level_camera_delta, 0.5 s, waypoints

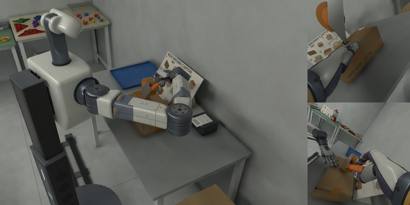R 27 815 1269, -24 92 33, -35 -39 85, 19, tips 15 31 123, 25 64 125, 7 65 126, -10 43 56, -22 42 51. L -192 1076 1357, 31 95 -9, -95 31 -4, 31, tips 55 -104 74, 27 -144 96, 4 -156 99, -17 -147 94, -40 -123 84. Base. Camera 1154, 0 59 80, 100 0 0

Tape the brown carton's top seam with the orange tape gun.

R531506446496501498485t504533486i495477491m498474487r500499499l501500500 L497514500497500508484t500500500i500504504m501513514r495510511l501503505 B500500500
